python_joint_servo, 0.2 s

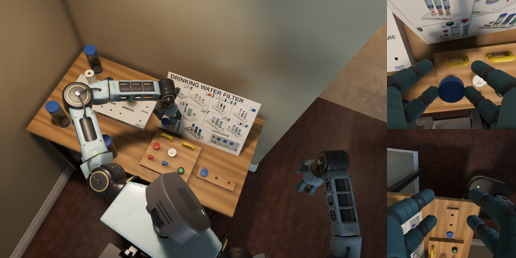R joints 118 63 -102 100 -76 100 20, 464 -312 312, 0 0 -100, -96 -29 0, 38, tips 19 -27 131, 19 28 131, -19 27 131, -19 -27 131. L joints 118 60 -124 110 -80 76 -43, 450 269 179, 0 -1 -100, 4 -100 1, 44, tips 18 31 131, 19 -30 131, -19 -23 130, -19 24 131. Torso joints 681. Base. Camera -20 -61 1322, 39 17 -91, 54 -84 8
right.servo_j([2.053, 1.101, -1.785, 1.742, -1.326, 1.743, 0.341])
right.gripper.move(0.038)
right.move_thumb(0.019, -0.027, 0.131)
right.move_index(0.019, 0.028, 0.131)
right.move_middle(-0.019, 0.027, 0.131)
right.move_ring(-0.019, -0.027, 0.131)
left.servo_j([2.056, 1.047, -2.171, 1.926, -1.403, 1.320, -0.748])
left.gripper.move(0.044)
left.move_thumb(0.018, 0.031, 0.131)
left.move_index(0.019, -0.030, 0.131)
left.move_middle(-0.019, -0.023, 0.130)
left.move_ring(-0.019, 0.024, 0.131)
torso.move(0.681)
base.move(0.000, 0.000, 0.000)

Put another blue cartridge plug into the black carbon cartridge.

right.servo_j([2.053, 1.099, -1.785, 1.741, -1.326, 1.744, 0.342])
right.move_thumb(0.018, -0.027, 0.131)
right.move_index(0.019, 0.027, 0.131)
right.move_middle(-0.019, 0.028, 0.131)
left.servo_j([2.072, 1.207, -2.143, 1.841, -1.432, 1.429, -0.960])
left.move_index(0.019, -0.030, 0.132)
left.move_middle(-0.019, -0.018, 0.129)
left.move_ring(-0.019, 0.018, 0.130)
